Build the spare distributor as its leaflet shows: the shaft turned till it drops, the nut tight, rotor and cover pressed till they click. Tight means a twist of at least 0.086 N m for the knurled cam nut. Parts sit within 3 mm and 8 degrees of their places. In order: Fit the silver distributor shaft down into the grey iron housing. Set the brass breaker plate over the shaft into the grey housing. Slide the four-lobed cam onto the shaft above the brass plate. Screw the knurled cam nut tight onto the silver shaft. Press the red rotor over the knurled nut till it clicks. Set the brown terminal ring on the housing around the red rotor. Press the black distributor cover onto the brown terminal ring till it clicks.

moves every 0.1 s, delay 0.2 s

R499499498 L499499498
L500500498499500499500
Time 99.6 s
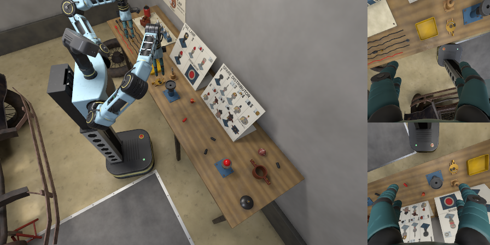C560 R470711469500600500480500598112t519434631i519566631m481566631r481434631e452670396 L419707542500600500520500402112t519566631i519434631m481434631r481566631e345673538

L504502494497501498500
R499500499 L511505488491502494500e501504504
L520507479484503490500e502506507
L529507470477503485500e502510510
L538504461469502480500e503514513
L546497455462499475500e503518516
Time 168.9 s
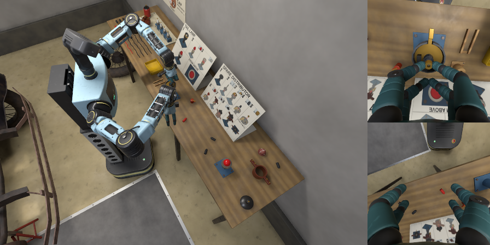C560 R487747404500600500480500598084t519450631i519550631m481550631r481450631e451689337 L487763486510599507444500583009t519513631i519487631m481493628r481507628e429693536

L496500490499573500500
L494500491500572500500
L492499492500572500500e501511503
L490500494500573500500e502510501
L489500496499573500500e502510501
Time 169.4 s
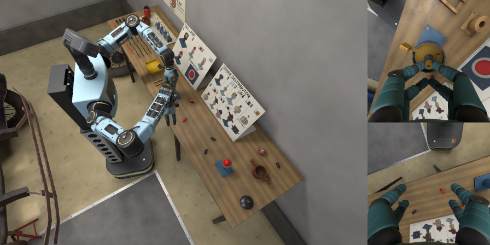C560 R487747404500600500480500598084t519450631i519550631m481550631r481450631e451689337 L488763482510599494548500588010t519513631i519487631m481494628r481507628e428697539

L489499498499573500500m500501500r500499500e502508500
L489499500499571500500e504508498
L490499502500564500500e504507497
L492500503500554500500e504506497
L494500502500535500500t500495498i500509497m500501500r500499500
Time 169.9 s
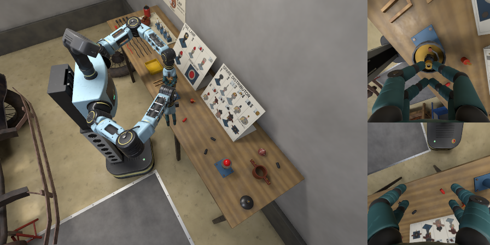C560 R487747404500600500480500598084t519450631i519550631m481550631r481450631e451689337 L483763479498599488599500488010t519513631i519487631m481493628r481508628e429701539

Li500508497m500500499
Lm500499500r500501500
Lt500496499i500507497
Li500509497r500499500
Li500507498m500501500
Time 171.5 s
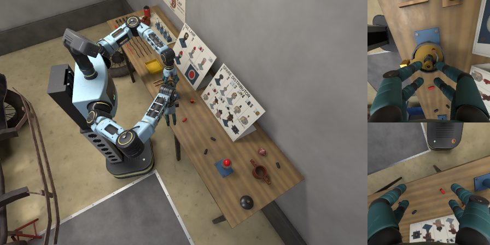C560 R487747404500600500480500598084t519450631i519550631m481550631r481450631e451689337 L486763480505599490589500545024t519520631i519480631m481482631r481519631e429699539

L503500509500427500500e502490494
L501500510500427500500e502490494
L499499510500427499500e502489493
L497499510501427500500e503490492
L495499510501427500500r500501500e504492491
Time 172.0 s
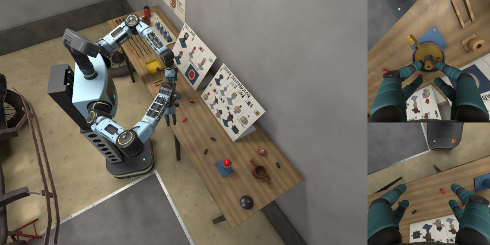C560 R487747404500600500480500598084t519450631i519550631m481550631r481450631e451689337 L488763484512599500501500600024t519520631i519480631m481480631r481519631e428695538

L493499508500427500500e504493491
L491500507500427499500e503492492
L490499505500427500500e503493492
L489499504501427500500e504494492
L489499500501427500500e504495492
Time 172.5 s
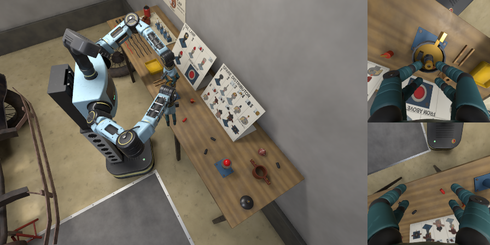C560 R487747404500600500480500598084t519450631i519550631m481550631r481450631e451689337 L486763488506599510411500546024t519520631i519480631m481480631r481520631e429691535

L488500499501427500500e503495493
L489500496500427500500e502495494
L490499494500427500500e501495495
L492499493500427500500e500495496
L494499492500427500500e500495497
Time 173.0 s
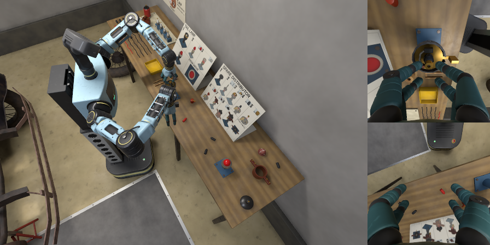C560 R487747404500600500480500598084t519450631i519550631m481550631r481450631e451689337 L481763487493599510418500442024t519520631i519480631m481480631r481520631e430688532

L496500491500427500500e499494497
L497499490500429500500e498493498
L499500491501436500500e498493497
L500499492501446500500e498493497
L500499495500465500500
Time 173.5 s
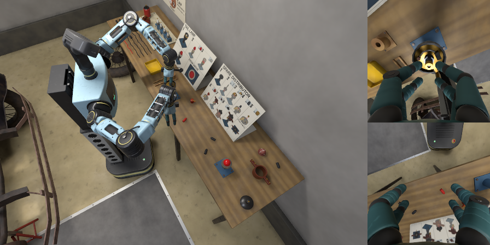C560 R487747404500600500480500598084t519450631i519550631m481550631r481450631e451689337 L479763483488599498513500401024t519520631i519480631m481480631r481520631e430685531

hold
hold
hold
hold
L499500501500502500500t500495500i500505500m500505500r500496500
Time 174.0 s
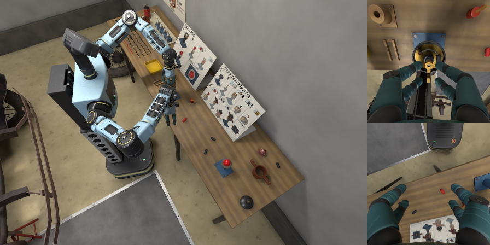C560 R487747404500600500480500598084t519450631i519550631m481550631r481450631e451689337 L480763481489599494551500414024t519520631i519480631m481480631r481520631e429683530

L499500501500503500500
L499500501500505500500t500495500i500505500m500505500r500496500
L499499501500507500500t500496500i500504500m500504500r500496500
L498499503500519500500r500496500
L497500505500534499500t500497499i500505498m500505498r500496499
L497500508500551499500t500491496i500515494m500513494r500488495e503507501
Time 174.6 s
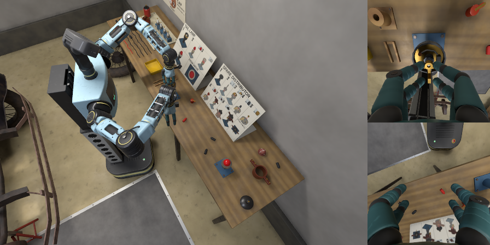C560 R487747404500600500480500598084t519450631i519550631m481550631r481450631e451689337 L480763482489599494546500411014t519515631i519485631m481485631r481516631e429684530

L498500509500563500500t500486493i500522489m500520490r500481491e504507500
L500499510500570500500t500488494i500519490m500515492r500485492e504507500
L502499510500572500500t500487495i500519491m500511495r500490495e503508502
L504499509500572500500t500488496e502507502
L506499508500572500500t500487495i500520491m500511495r500489495e501507503
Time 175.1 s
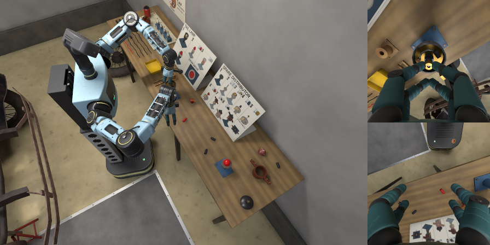C560 R487747404500600500480500598084t519450631i519550631m481550631r481450631e451689337 L480763485488599503474500403008t519512630i519488631m481495627r481507628e430686531

L508499506500573500500i500519491r500490495e501507503
L509499504499573500500t500489495i500517493m500508496r500492496e500506504
L509500501499573500500t499490496i500515494m500506497r500494497e500506504
L509500499500572500500t499491497i500513495m500505498r500495498e499507506
L509500497500572500500t499492497i500512495m500504499r500496499e499508506
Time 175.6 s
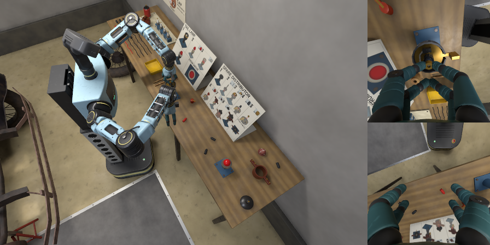C560 R487747404500600500480500598084t519450631i519550631m481550631r481450631e451689337 L483763488497599512402500478008t519512631i519488631m481496628r481507628e430689533

L508499496500572500500t500493497m500503499r500497499e498509507
L506500494500573500500t500494498i500510496m500502499r500498499e498509507
L505500492499573500500i500509497m500501500r500499500e498509507
L503499491499573500500t500495498i500508497m500500499e498509507
L501499490499573500500i500507497m500499500r500501500e499511506
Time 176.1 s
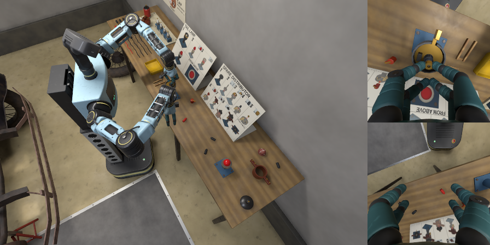C560 R487747404500600500480500598084t519450631i519550631m481550631r481450631e451689337 L487763487509599508435500576009t519513631i519487631m481495628r481508628e429692535

L498499490500573500500t500496498e499512506
L496500490500572499500t500496499e500511504
L494500491500572499500t500494498i500511496m500503499r500497499e501511503
L492499492500572500500t500491497i500514494m500506497r500493497e501509502
L491499494500573500500e502510501
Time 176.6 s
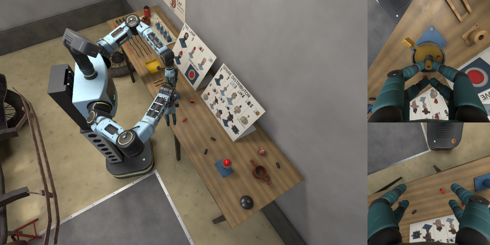C560 R487747405500600500480500598084t519450631i519550631m481550631r481450631e451689337 L488763482510599496538500593010t519513631i519487631m481494628r481509629e429696538

L490499496499573500500i500513495m500505498r500495498e503510500
L489499498499573500500t500493498i500512496m500503499r500497499e503511500
L488499500500571500500i500511496m500502499r500498499e504508498
L489499502500564500500t500495498i500510497m500501500r500499500e504506497
L491500502500554500500t499496498i500507497m500499500r500501500e504505497
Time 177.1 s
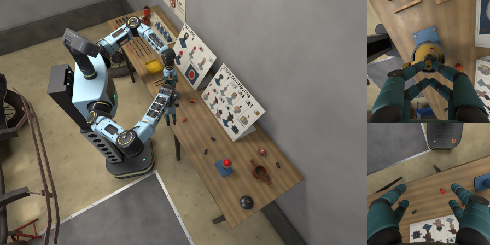C560 R487747404500600500480500598084t519450631i519550631m481550631r481450631e451689337 L484763479501599488600500509009t519512631i519487631m481495628r481508628e429701539

L495500502500535500500t499497499i500506498m500498501r500502501e503502497
Lt500497499i500505498m500497501r500503501e502502498
Lm500498501r500502501
hold
Li500506498
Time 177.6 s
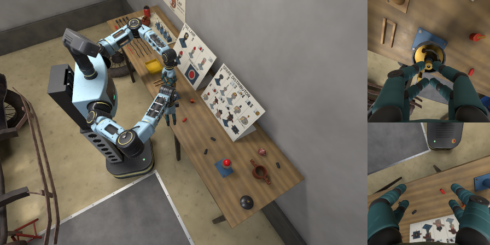C560 R487747404500600500480500598084t519450631i519550631m481550631r481450631e451689337 L481763480493599491582500442010t518513631i519487631m481493629r481510629e430702538

Lt500497499i500505498m500501500r500499500
L499499500500498500500t500499500i500502500m500501500r500499500
L499499500500494500500t500501500i500499500m500499500r500501500
L501499499500481500500t500503500i500497500m500496500r500504500
L503500498500466500500t500505500i500495500m500494500r500506500
L506500498500449500500t500506500i500494500m500491501r500507501e498495501
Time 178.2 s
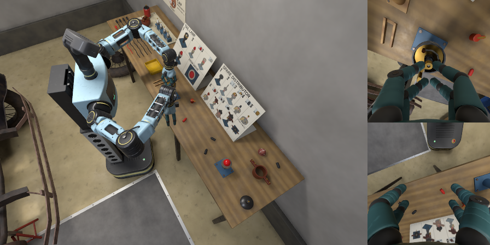C560 R487747404500600500480500598084t519450631i519550631m481550631r481450631e451689337 L481763480493599490584500445013t519514631i519485632m481492629r481511630e430702538

L508500499500437499500m500492501r500506501e497491501
L509499501500430499500i500498499m500494501e497490501
L509499503500428500500m500496501r500503501e498492500
L508499505500427500500e499493499
L507500506500427500500e500491497
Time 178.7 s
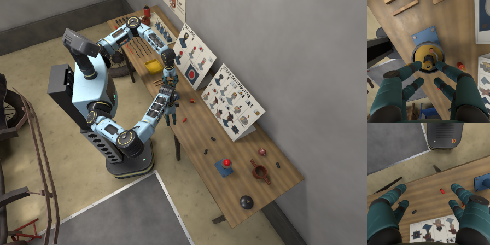C560 R487747404500600500480500598084t519450631i519550631m481550631r481450631e451689337 L485763479502599489599500514024t519520631i519480631m481483630r481518630e429700539

L505499508500427500500e500490496
L503499509500427500500m500499500e501489495
L501499510500427500500e502490494
L499499510500427500500e503491493
L497500510501427500500e503491492
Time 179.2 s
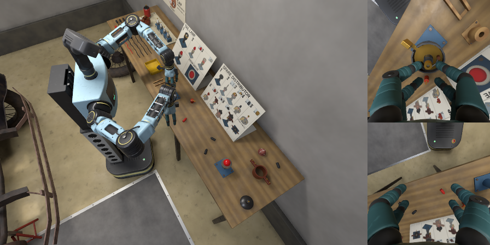C560 R487747404500600500480500598084t519450631i519550631m481550631r481450631e451689337 L488763483511599497522500598024t519521631i519480631m481480631r481520631e428696538

L495499510501427500500e503491492
L493499509501427500500e503492492
L491499507500427499500e503492492
L489500505500427499500e503494493
L489500503500427500500e503494493
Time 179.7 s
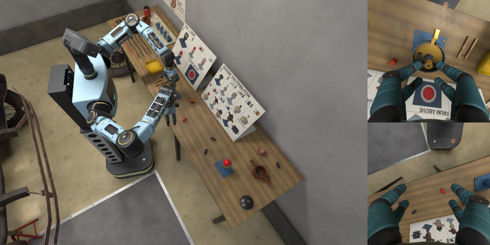C560 R487747404500600500480500598084t519450631i519550631m481550631r481450631e451689337 L487763487508599508431500572025t519521631i519480631m481480631r481520631e429692535

L489499500500427500500e504495492
L489499498501427500500e503495493
L489499496501427500500e502495494
L490500494500427500500e501495495
L492500493500427500500e500495496
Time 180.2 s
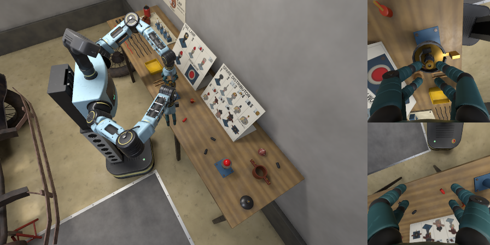C560 R487747404500600500480500598084t519450631i519550631m481550631r481450631e451689337 L482763488496599511408500461025t519521631i519480631m481480631r481520631e430689533

L494499492500427500500e499494497
L495499491500427500500e499494497
L497499490500429500500e498492497
L499500491500436500500
L501499493500446500500
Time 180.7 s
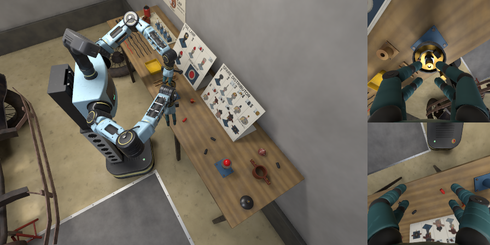C560 R487747404500600500480500598084t519450631i519550631m481550631r481450631e451689337 L480763484488599501493500400025t519521631i519480631m481480631r481520631e430686531

L501499496500465500500
hold
hold
hold
hold
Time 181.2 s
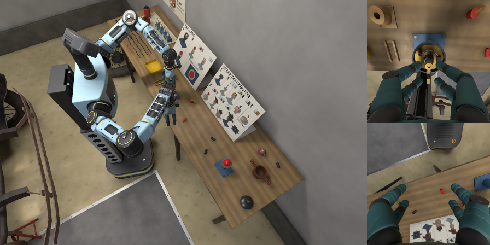C560 R487747404500600500480500598084t519450631i519550631m481550631r481450631e451689337 L480763482490599494551500414025t519521631i519480631m481480631r481520631e429684531

L498500500500502500500t500494500i500504500m500505500r500495500
L498500500500503500500
L498500500500505500500t500494500i500504500r500495500
L498499501500507500500i500504500m500504500r500496500
L497499502500519500500t500497499i500502499m500502499r500497499
L496499505500534500500t500495498i500506498m500507498r500493497e502504500
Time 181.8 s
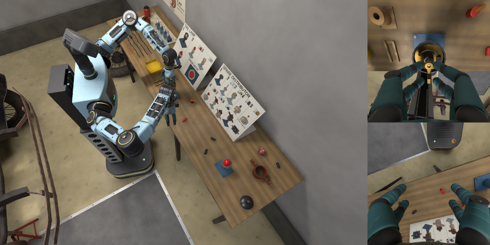C560 R487747404500600500480500598084t519450631i519550631m481550631r481450631e451689337 L480763482489599494548500412016t519515632i519483631m481484631r481516631e429684531

L497500507500551500500t500491496i500512495m500512495r500488495e503506500
L498500509500563500500t500490496i500514494m500513494r500487494e503507501
L501499510500570500500t500490496i500514494m500511495r500489495e504508501
L502499510500572500500m500508497r500492497e503508502
L504499509500573500500m500507497r500493497e502507502
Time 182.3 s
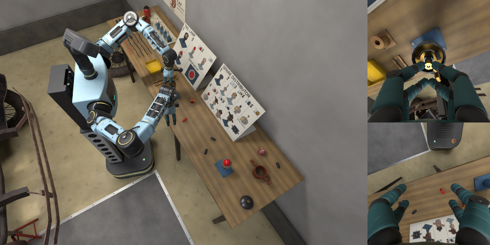C560 R487747404500600500480500598084t519450631i519550631m481550631r481450631e451689337 L479763483488599499506500400010t519512630i519486630m481493628r481507628e430686531

L506499508500573500500i500514495e501507503
L507499506499572500500t499492498i500512496m500505498r500494498e500506504
L508499504499572500500t499493497i500511496m500504498r500495498e500506504
L509499501500572500500t499494498i500510497m500503499r500497499e500508505
L509499499500573500500t500496499i500507498m500501500r500499500e499507505
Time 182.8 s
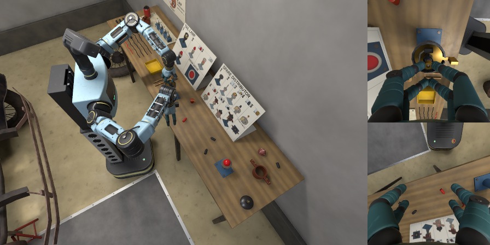C560 R487747404500600500480500598084t519450631i519550631m481550631r481450631e451689337 L482763488495599511410500457009t519512630i519486630m481494628r481506628e430689532

L509500497500573500500t500497499i500505498m500499500r500501500e498506506
L508500495500573500500t500498499i500504498m500497501r500503501
L506500493500573500500t500498499i500502499m500497501r500504501
L505499492500573500500t500499499m500497501e498510507
L503499491499572500500t500497499i500504499m500499500r500501500e498510507
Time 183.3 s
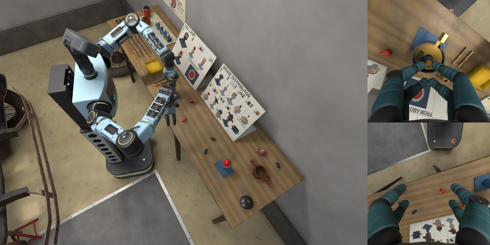C560 R487747404500600500480500598084t519450631i519550631m481550631r481450631e451689337 L486763487507599510420500561010t519512631i519486631m481492629r481507629e429691535

L501499490499572500500t500495499i500508498m500504499r500496499e498509506
L498499490499573500500t500492497i500512495m500508497r500492497e499511506
L496500490500573500500i500513495m500508497r500492497e500510504
L494500491500573499500t500495498i500509497m500503499r500497499e501510503
L492499492500573499500t500497499i500506498m500499500r500501500e501509502
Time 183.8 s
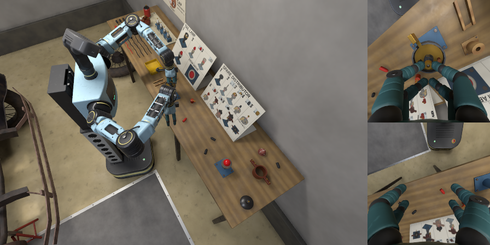C560 R487747404500600500480500598084t519450631i519550631m481550631r481450631e451689337 L488763483511599498517500599010t519512631i519486631m481492629r481507629e428695538

L490499494499573500500t500498500i500504499m500498501r500502501e502510501
L489499496500573500500t500498500i500503499m500497501r500503501e503511500
L489500498500572500500t500499499i500502499m500497501r500503501e504511499
L489500500500571500500m500496501r500504501e504509498
L490499501499564500500t500499499i500501499e504506497
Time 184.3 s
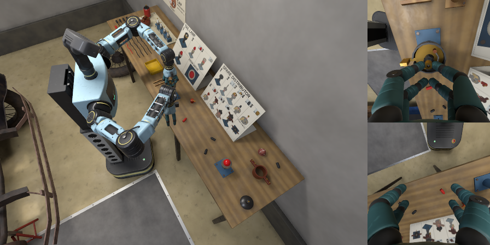C560 R487747404500600500480500598084t519450631i519550631m481550631r481450631e451689337 L485763479503599489595500530011t519513631i519486631m481491629r481508629e429700539

L491499502499554500500t500498499i500503498m500499500r500501500
L494499502500535500500t500494498i500509497m500505498r500495498
Lt499491497i500514495m500511496r500489496
Lt499490496i500516494m500512495r500488495
Li500515494
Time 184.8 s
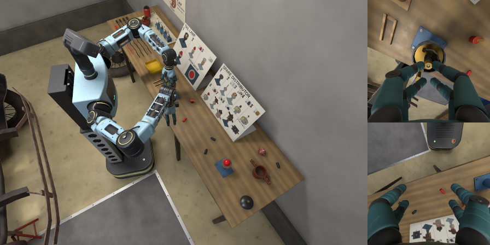C560 R487747405500600500480500598084t519450631i519550631m481550631r481450631e451689337 L481763480494599489586500449012t519513631i519485630m481488630r481511630e430702539

Lt500492497i500512495m500505498r500495498
Lt500493498i500510496m500503499r500497499
Lt500494498i500509497m500502499r500498499
Lt500495498i500507497m500501499r500499499
L498499499t500496499i500506498m500499500r500501500
Li500505498m500498501r500502501
Lm500499501r500501501
hold
Lt500496499i500504498m500499500r500501500
Lt500497499i500503499m500498500r500502500
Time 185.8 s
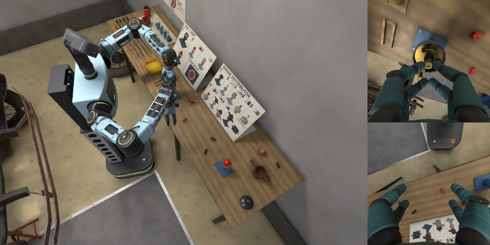C560 R487747405500600500480500598084t519450631i519550631m481550631r481450631e451689337 L481763480493599491581500442011t519513631i519486630m481491629r481508629e430702538

L499500500500499500500t500499499i500502499m500499500r500501500
L499500500500498500500t499500500i500501500m500501500r500499500
L500500499500490500500t500502500i500498500m500499500r500501500
L501499498500479500500t500504500i500496500m500496500r500504500
L503499498500465500500t500507500i500493500m500493501r500509501e498498502
L505499498500452500500i500495500m500492501r500509501
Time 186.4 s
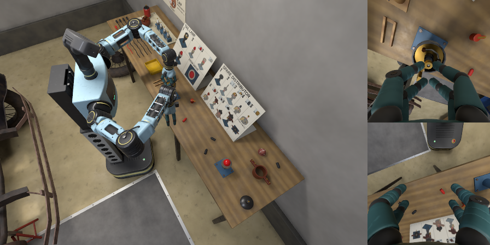C560 R487747404500600500480500598084t519450631i519550631m481550631r481450631e451689337 L481763480493599490585500447014t519515631i519484631m481490629r481509629e430702538

L507500500500444500500t500503500i500498500m500494501r500507501e498494501
L508500501500441499500m500496501r500504501e498492500
L508499502500440499500m500497501e498492500
L507499503500440500500r500502501e499493499
L506499504500440500500e499491498
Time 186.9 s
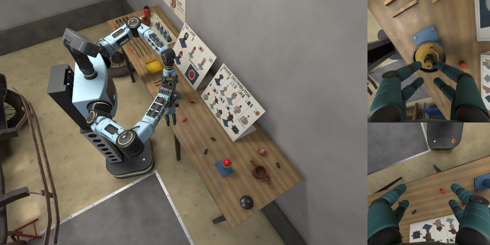C560 R487747405500600500480500598084t519450631i519550631m481550631r481450631e451689337 L484763479501599488600500510025t519520631i519479631m481482630r481518630e429701539

L505500505500440500500r500501500
L504499506500444500500
L503499506500450500500
L501499505500464500500
L500500503500479500500
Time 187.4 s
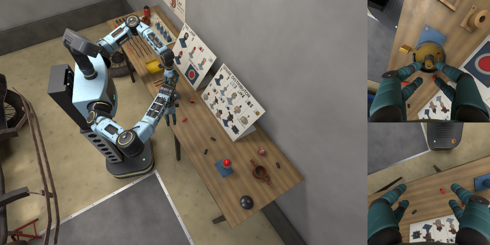C560 R487747404500600500480500598084t519450631i519550631m481550631r481450631e451689337 L488763481510599494548500588025t519520631i519480631m481480631r481520631e428697539

hold
hold
hold
hold
L498499500500502500500t500495500i500504500m500505500r500495500
L498499500500503500500
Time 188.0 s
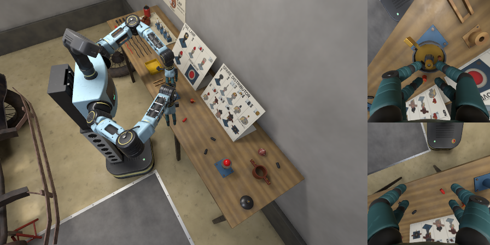C560 R487747404500600500480500598084t519450631i519550631m481550631r481450631e451689337 L488763482511599497524500597025t519520631i519480631m481480631r481520631e429696538

L498499500501504500500t500495500m500505500
L499500500501506499500t500496500i500504500m500504500r500496500e501498498
L498500498500516499500i500504500
L497500496500528500500t500496499i500504499m500504499r500496499
L496499495500542500500t500493497i500509497m500510496r500490496
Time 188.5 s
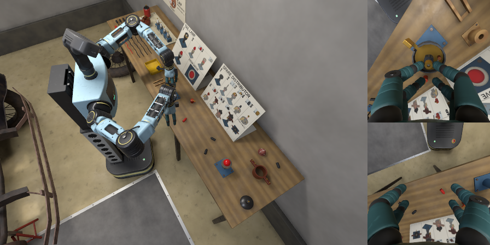C560 R487747405500600500480500598084t519450631i519550631m481550631r481450631e451689337 L488763482511599497529500596015t519515631i519484631m481486631r481515631e429696538

L495500495500551500500t500490495i500513494m500514494r500486494e501506501
L493499495499557500500t500491497i500511496m500510496r500490496e500506502
L491499495499558500500m500505498r500495498e501506501
L491499496499559500500t500493498e502507500
L490499498500559500500t499494498i500509497m500503499r500497499
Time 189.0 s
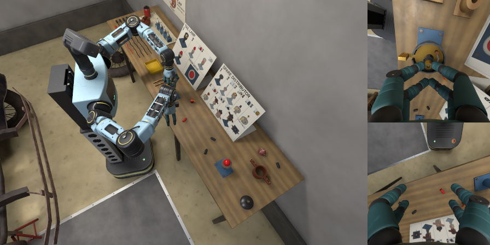C560 R487747405500600500480500598084t519450631i519550631m481550631r481450631e451689337 L486763480507599490583500555009t519512630i519486630m481494628r481506628e428698539

L490500499500560499500t499496498i500506498m500501500r500499500
L490500501500559500500t499497499i500504499m500499501r500501501
L491500501499553500500t499498499i500503499m500498501r500502501e503506498
L492499500499544500500i500501500m500497501r500503501e503502497
L494499499500528500500t499498500m500497501r500503501e502501498
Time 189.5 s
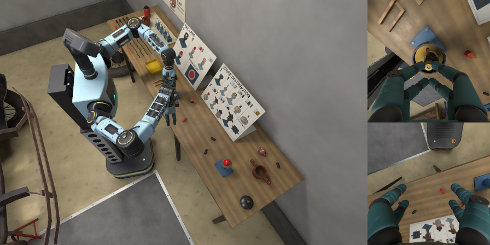C560 R487747405500600500480500598084t519450631i519550631m481550631r481450631e451689337 L482763480497599488596500471010t519512631i519487630m481493629r481508629e429702539

hold
Lt500497499i500503499m500501500r500499500
Lm500500499r500500499
Lt500498499i500502499m500499500r500501500
Li500501499
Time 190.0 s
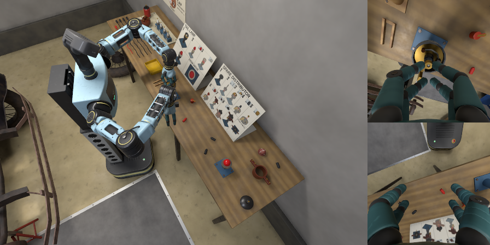C560 R487747404500600500480500598084t519450631i519550631m481550631r481450631e451689337 L481763480493599490581500442011t518513631i519486631m481491630r481510630e430702539

L498500500500499500500t500499500i500501500m500500501r500500501
L499500500500496500500t500501500i500499500m500499500r500501500
L500500499500486500500t500503500i500497500m500497500r500503500
L502499498500475500500t500505500i500495500m500495500r500505500
L504499498500462500500t500506500i500495500m500492501r500507501e498496501
L506499499500454500500i500497500m500493501r500506501e498495501
